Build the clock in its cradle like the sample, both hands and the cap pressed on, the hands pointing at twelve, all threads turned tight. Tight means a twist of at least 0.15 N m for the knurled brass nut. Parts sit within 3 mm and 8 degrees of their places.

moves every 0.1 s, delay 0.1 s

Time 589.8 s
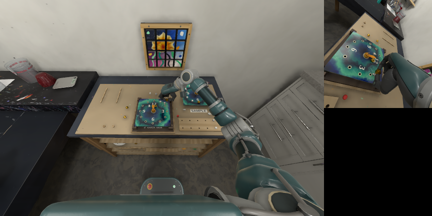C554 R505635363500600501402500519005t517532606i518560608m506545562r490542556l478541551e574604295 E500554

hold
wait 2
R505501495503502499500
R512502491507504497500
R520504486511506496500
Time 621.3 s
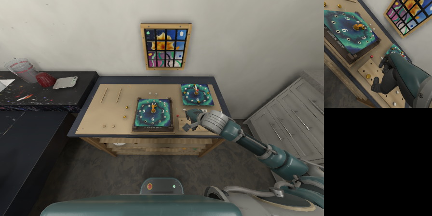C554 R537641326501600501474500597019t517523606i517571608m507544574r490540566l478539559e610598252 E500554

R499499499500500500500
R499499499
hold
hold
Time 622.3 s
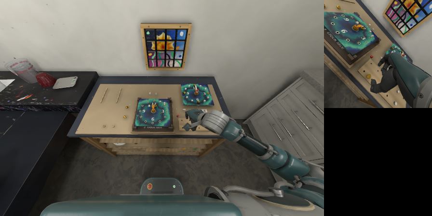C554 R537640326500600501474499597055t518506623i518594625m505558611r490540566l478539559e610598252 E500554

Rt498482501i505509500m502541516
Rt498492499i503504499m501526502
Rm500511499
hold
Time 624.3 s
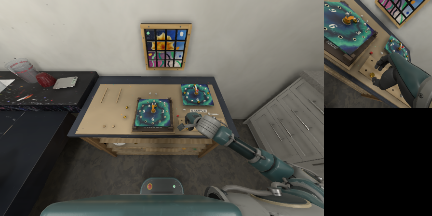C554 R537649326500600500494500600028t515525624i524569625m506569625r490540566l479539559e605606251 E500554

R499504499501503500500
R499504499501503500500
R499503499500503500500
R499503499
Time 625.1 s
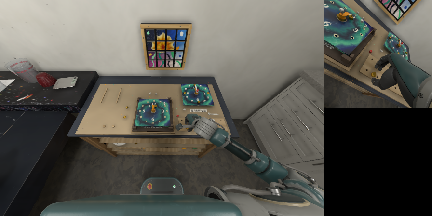C554 R537651326500600500500500600031t515524624i524569626m506570626r490540566l479539560e603608250 E500554

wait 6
R500505500t500503499i500498499m500498499
R500511500500499499500t500507499i500496499m500496499r500500498l500500499
R499512499t500502500i500499500m500499500r500500499
R499509499t500505499i500498499m500498499r500500499
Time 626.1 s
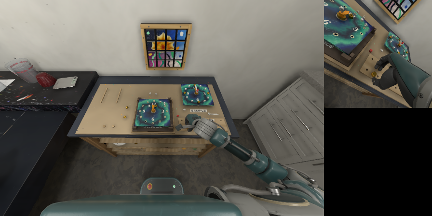C554 R537653326500600500500500600026t515527624i524567625m506568625r490540566l479539560e603609249 E500554

R499505499t500498500i500500501m500500501r500500501l500500501
Rt500502500i500499500m500498500l501500500
R499500499t500506499i500497500m500497499r500500498l501501498
Rt500498501i500501500m501500500r500500501l501500500
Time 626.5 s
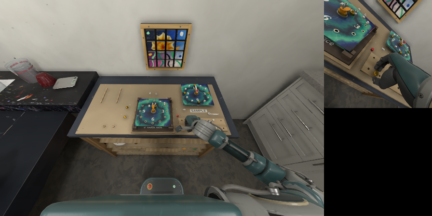C554 R537656326500600500500500600022t515529624i524566625m506566625r490540566l479539559e602609249 E500554

Rm500501501r500500501l500500501
Ri500502500m500502501
hold
hold
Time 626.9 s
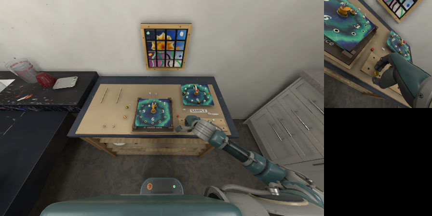C554 R537656326500600500500500600024t515527625i524567625m506566625r490540566l479539559e602609249 E500554

Rt500506500i500496500m500495500
hold
Rt500506500i500496500m500494500
Rt500505500i500496500m500494500
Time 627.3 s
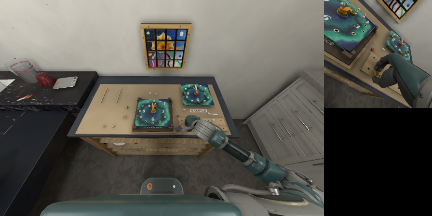C554 R537656326500600500500500600016t515532625i524563625m506562626r490540566l479539560e602609249 E500554

Rt500505500i500496501m500494500
Rt500500499i500495500m500500499
Rt500506498i500499499m500497498
Rt501513496i499497498m500494497r500500498l500500498
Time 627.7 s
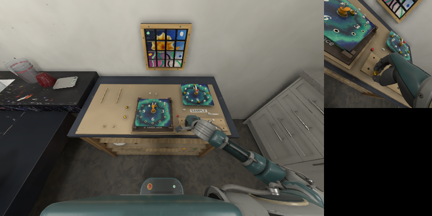C554 R537656326500600500500500600012t515532625i524560626m506560626r490540566l479539560e602609249 E500554

Rt501515495i499496498m500493497r500500497
Rt501513496r500500497l501500497
Rr500500497
Ri499494498r500500497l501501498
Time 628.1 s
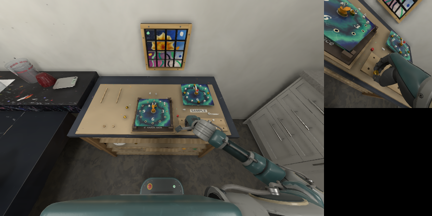C554 R537656326500600500500500600010t516535624i524561625m507560625r490540563l479539557e602609249 E500554

R499498499r500500497l500500498
R499496499
R499492500r500500497l500500498
R499489499
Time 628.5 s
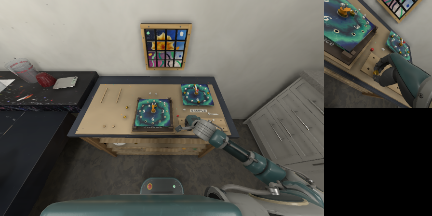C554 R537655326500600500500500600010t516535624i524561625m507560625r490540560l479539555e602609249 E500554

R504489501r500501497l500501498
R512494505
R522497511
R531500515r499501499l500501499
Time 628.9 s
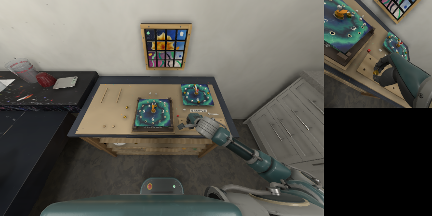C554 R540652328500600500499500600010t516535624i524561625m507560625r490541557l478540552e604607249 E500554

R538499518
R544499520
R543500520r500502499
R538502518
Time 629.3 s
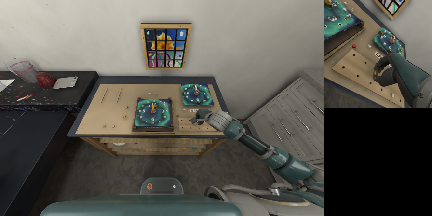C554 R559652337500600500500500600010t516535624i524561625m507560625r490542556l478541551e612595248 E500554

R529503514t501513496i498494498m499492497
R520502510
R511501505t500512496m499493497
R504501501i499494498
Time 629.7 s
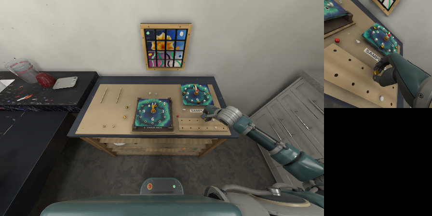C554 R568653341500600500499500600010t516535624i523561625m506559625r490543556l478541551e614592248 E500554

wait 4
R499499499
hold
R499501499
R500503498
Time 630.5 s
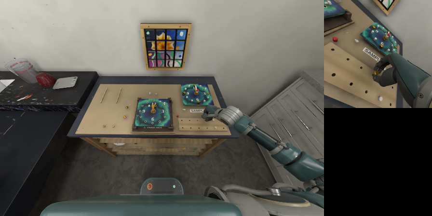C554 R569653341500600500500500600010t515535624i523561625m506559625r490543556l478541551e614592247 E500554

R500505498
R500504499
R499504499
R499504499
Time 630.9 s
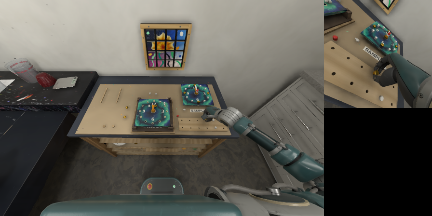C554 R569655341500600500499500600010t515535624i523561625m506559625r490543556l478541551e613592247 E500554

R499504499
R499503499
Rt500513496m500494498
Rt500515495i499493498m500493498
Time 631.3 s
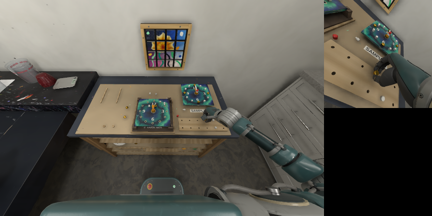C554 R569657341500600500499500600010t515535624i523560625m506559625r490543556l478541551e613593247 E500554

Rt500513496i499494498m500494498
Rt500512496
Ri499495498
hold
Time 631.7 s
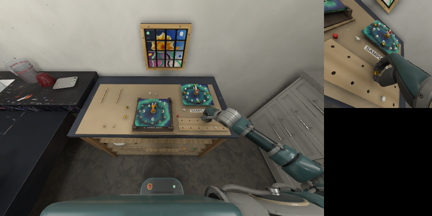C554 R569657341500600500500500600010t515535624i523560625m506559626r490543556l478541551e613593247 E500554

Rt500509498i500496499m500495498
R499500499t500503499i500499499m500498499
Rt500499500i500501500m500501500
R499501499t500499500m500501500
Rt500498500i500502500m500502500
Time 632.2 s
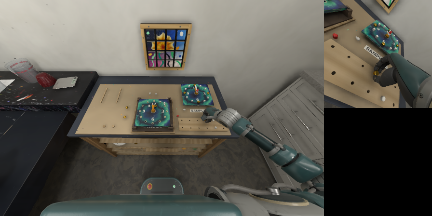C554 R569657341500600500499500600012t515533624i524561625m506560626r490543556l478541551e613593247 E500554

Rt500498500i500503500m500503500
Rt500494500i500506500m500507500r500499501l500499501
Rt500491500i500507501m500509500r500499502l500499504
R499500499t501490500i500504500m500508499r500498506l500499503
